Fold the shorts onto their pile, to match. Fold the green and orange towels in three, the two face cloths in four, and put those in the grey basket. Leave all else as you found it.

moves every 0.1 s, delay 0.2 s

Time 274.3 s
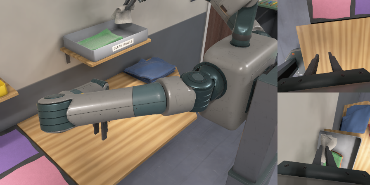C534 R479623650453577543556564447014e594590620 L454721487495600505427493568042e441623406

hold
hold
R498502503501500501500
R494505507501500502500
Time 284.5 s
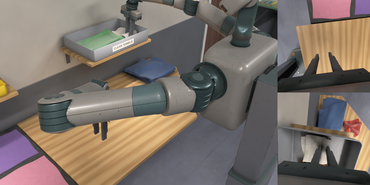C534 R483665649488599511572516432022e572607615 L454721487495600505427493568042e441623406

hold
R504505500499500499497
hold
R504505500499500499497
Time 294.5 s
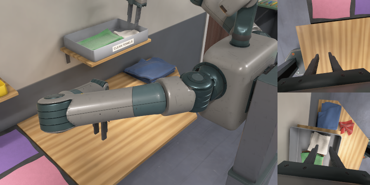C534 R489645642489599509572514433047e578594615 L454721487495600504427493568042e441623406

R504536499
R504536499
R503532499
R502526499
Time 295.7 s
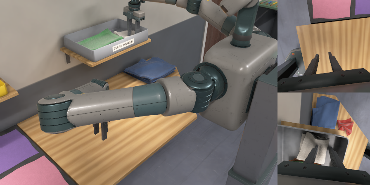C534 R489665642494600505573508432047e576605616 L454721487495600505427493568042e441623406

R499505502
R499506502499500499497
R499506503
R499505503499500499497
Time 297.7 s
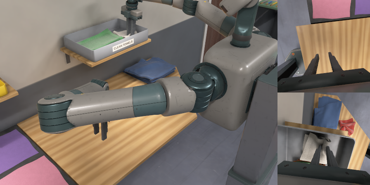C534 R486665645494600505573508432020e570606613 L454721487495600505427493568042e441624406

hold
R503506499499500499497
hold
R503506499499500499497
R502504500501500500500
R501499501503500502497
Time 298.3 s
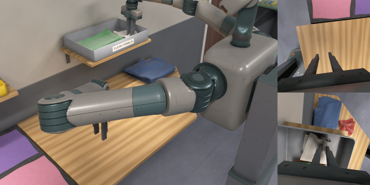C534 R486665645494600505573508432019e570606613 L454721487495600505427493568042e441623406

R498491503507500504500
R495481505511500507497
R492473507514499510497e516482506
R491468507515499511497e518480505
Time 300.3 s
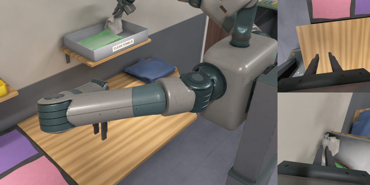C534 R462639664455568558559572462012e578596615 L454721487495600505427493568042e441624406

hold
hold
hold
hold
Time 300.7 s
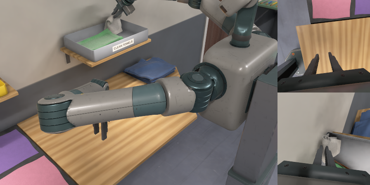C534 R461639665454566559558573463012e577597615 L454721487495600505427493568042e441624406

hold
R502499500
hold
hold
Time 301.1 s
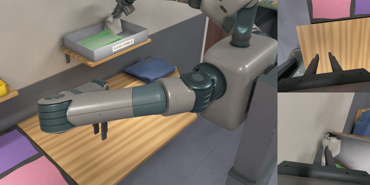C534 R461639665454566559558573463012e577597615 L454721487495600505427493568042e441624406

hold
R505500497
R509502494500500501500
R515503491
R519505488499500501500
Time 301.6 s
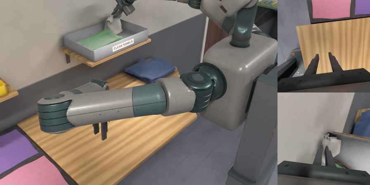C534 R461639665454566559558573463012e577597615 L454721487495600505427493568042e441624406

R521506486498500501500
R521507485497500501500
R520508485497500501500
R520509485496500500500
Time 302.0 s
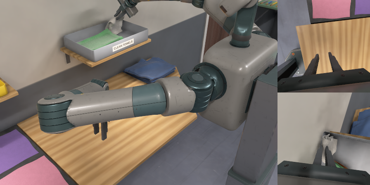C534 R466641661453566558557573463012e583597618 L454721487495600505427493568042e441624406

R517508487
R514506490497500500500
R509503494
hold
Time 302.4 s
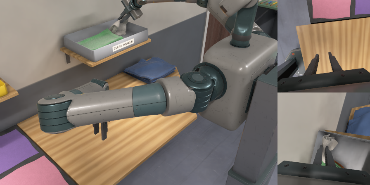C534 R472644656453568556557572460012e589597620 L454721487495600505427493568042e441624406

hold
hold
hold
hold
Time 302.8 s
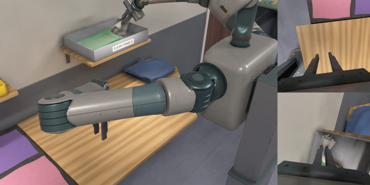C534 R473645655453569555557572459012e591598621 L454721487495600505427493568042e441624406

R501499498502500498500
R500498497504500497500e490494494
R499497495506500495500
R499495494508500495500
R498495493510500494500
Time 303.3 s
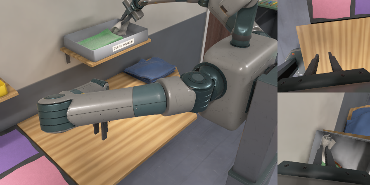C534 R473645654454569557558571461012e590597621 L454721487495600504427493568042e441624406

R498495493511500493500
R498495493511500493500
R498495493510500493500
R499495494509499494500
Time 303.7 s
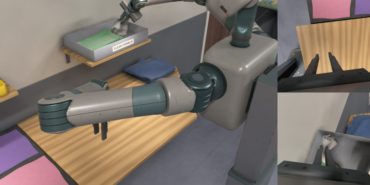C534 R472644652460565564564570468012e585594618 L454721487495600505427493568042e441624406

R500496496507499495500
R501497498
R502498499502500499500
hold
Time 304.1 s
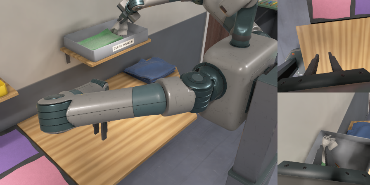C534 R471643650464562570569568476012e580591615 L454721487495600505427493568042e441624406

hold
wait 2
R502494501498500502500
R502488503496500504500
R501480508493499508500
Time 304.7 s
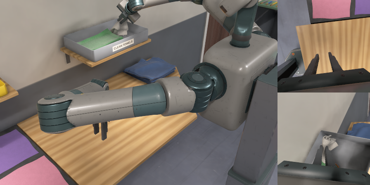C534 R471642650464561570569568476012e579591614 L454721487495600505427493568042e441624406

R499476512490499511500
R497477517487499514500
R494480519486500515500
R493486519488500513500
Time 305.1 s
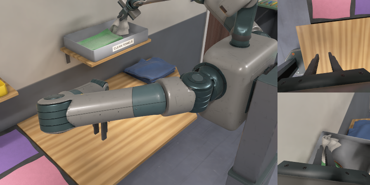C534 R470637652459563566564571472012e583591616 L454721487495600505427493568042e441624406

R493490515491500511500
R497494509
R500497504
R501498501499499501500
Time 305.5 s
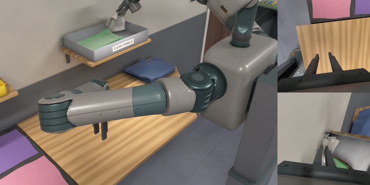C534 R468632658449565557553576461011e588593619 L454721487495600505427493568042e441624406

hold
R502499500500500501500
hold
hold
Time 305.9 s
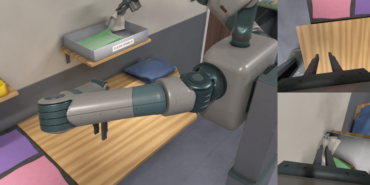C534 R467631659447565555551576460011e589594619 L454721487495600505427493568042e441624406

hold
hold
hold
hold
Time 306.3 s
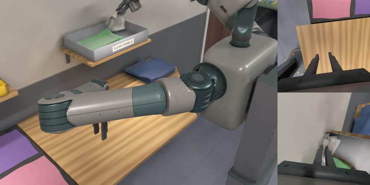C534 R468632660447564556550577460011e589594619 L454721487495600505427493568042e441624406

hold
hold
hold
hold
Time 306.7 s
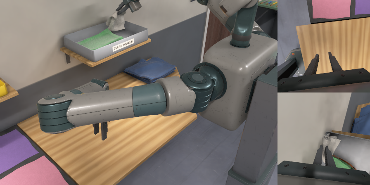C534 R468632659447564556550577460011e589594619 L454721487495600505427493568042e441624406

R507498495499500500500
R513498489498500500500
R522497482497500501500
R529497477497500501500
R533497473497500501500e526493507
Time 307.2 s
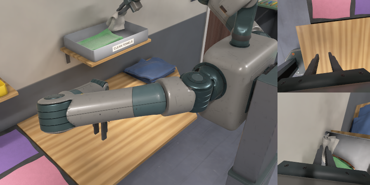C534 R470631657447565555551576459011e590594620 L454721487495600505427493568042e441624406

R534497472496500501500
R533498471496500501500
R533499472496500501500
R533499472497500500500
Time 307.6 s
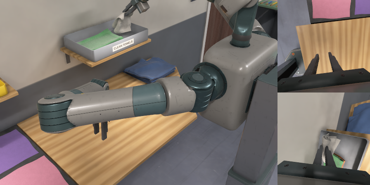C534 R480631648446566552549575457011e600592622 L454721487495600505427493568042e441624406

R534499472497500499500
R534499471
R534499471498500498500
R534499472e518493500
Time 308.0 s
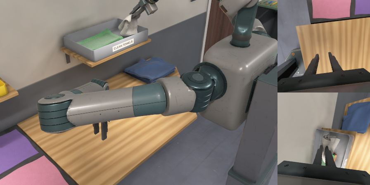C534 R490631638446567550549574454011e609591624 L454721487495600505427493568042e441624406

R534499472498500498500
R534499472
R533498472498501498500
R528498475
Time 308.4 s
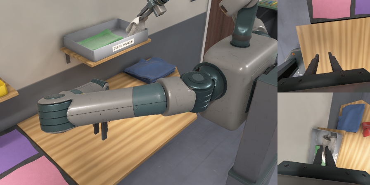C534 R501631628447569549550573453011e616589624 L454721487495600505427493568042e441624406

R523498480
R517498486499500499500
R512498490
R508498494
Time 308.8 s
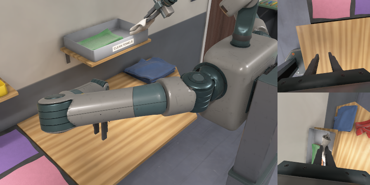C534 R510630620448570549551571452011e621587624 L454721487495600505427493568042e441624406

hold
hold
hold
hold
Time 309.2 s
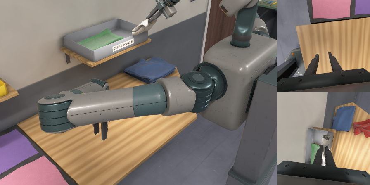C534 R512630618448571548552571452011e623587624 L454721487495600504427493568042e441624406

hold
R500492500
R499483502e499491497
R494472506e497487495
R489467511e494486494
R481471517501500501500e488491495
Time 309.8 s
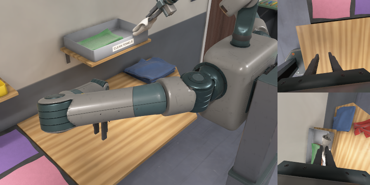C534 R511627619448571548551571452011e623586623 L454721487495600504427493568042e441624406

R474477523
R469487528502500501500
R467494529502500501500
R467498530
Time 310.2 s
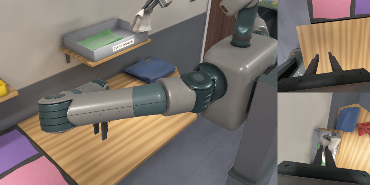C534 R505618625448570549551571452011e620582621 L454721487495600505427493568042e441624406

R467499529502500501500
R468499530e474505497
R467499530502500501500e473504496
R468503530502500501500
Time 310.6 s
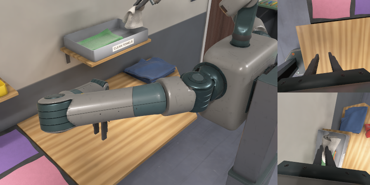C534 R493617636448569550551572453011e612583621 L454721487495600504427493568042e441624406

R468507529503500501500
R469511528503500501500
R469514528503500501500
R469516527503500501500
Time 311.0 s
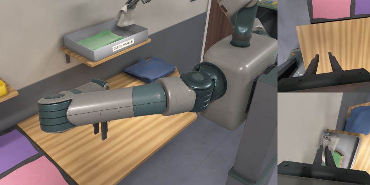C534 R482619646448568551551573455011e602585620 L454721487495600505427493568042e441623406

R470518527503500501500
R471520526503500501500
R473520526503500501500
R477519522
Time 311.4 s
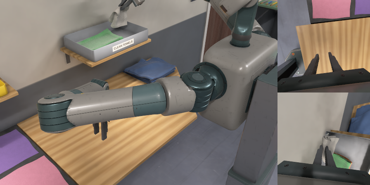C534 R471625656448567553551574457011e593589619 L454721487495600504427493568042e441623406

R482516517502500501500
R489513511502500501500
R494510507
hold
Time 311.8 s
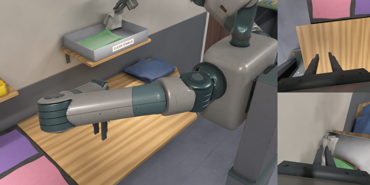C534 R463631664448566554551575458011e584595618 L454721487495600504427493568042e441623406

hold
hold
hold
hold
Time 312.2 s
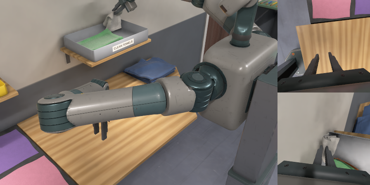C534 R462634665447565555550576459011e582597617 L454721487495600505427493568042e441623406

R501499499501500500500
hold
hold
hold
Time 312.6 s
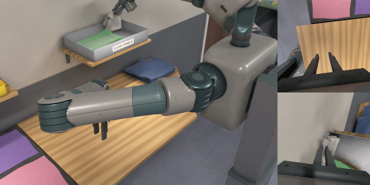C534 R461634665447565555551576459011e582597617 L454721487495600505427493568042e441623406

hold
hold
hold
hold
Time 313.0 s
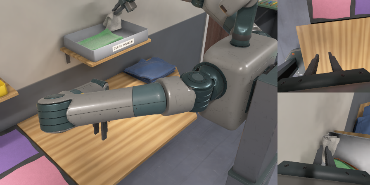C534 R461634665448564556551576460011e582597617 L454721487495600505427493568042e441623406

R502499500
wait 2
R502502499503499499500
R502505497506499497500
R506510491508499495500
R512513485508500495500
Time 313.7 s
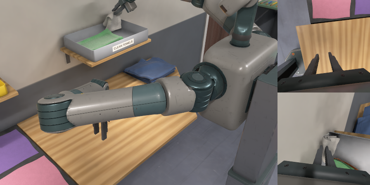C534 R461634665448564556551576461011e582597617 L454721487495600505427493568042e441623406

R520514481505500496500e507496503
R524514479502501497500
R528514479499501497500
R527515480497501498500
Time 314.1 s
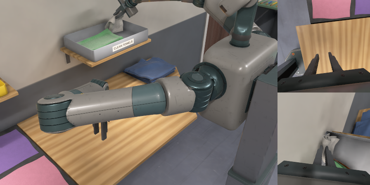C534 R465639660451562561556576467011e583596618 L454721487495600505427493568042e441623406

R523513484497500498500
R518511488497500499500
R511507493498500499500
hold
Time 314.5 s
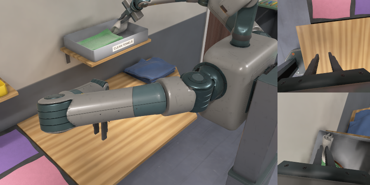C534 R473644653453565560557574465011e589596620 L454721487495600505427493568042e441623406

hold
hold
hold
hold
